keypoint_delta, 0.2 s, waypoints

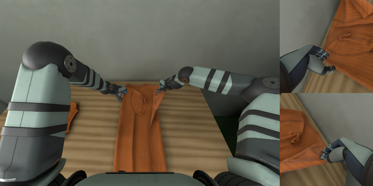R 147 535 438, 0 100 -1, -17 1 99, 0, tips 13 31 105, 18 42 105, 3 43 107, -11 39 103. L -115 575 420, 1 100 -1, -49 -1 -87, 35, tips 12 -16 104, 17 -63 105, 3 -63 105, -10 -64 102. Base. Head 0 52. Camera 688, 0 79 61, 100 0 0

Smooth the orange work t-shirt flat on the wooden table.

R547507502501501499500501499t507542473i497474485m501484490r500500500 L539503507498499496502499504t500500500i500499500r500500500 B500500500 E501500
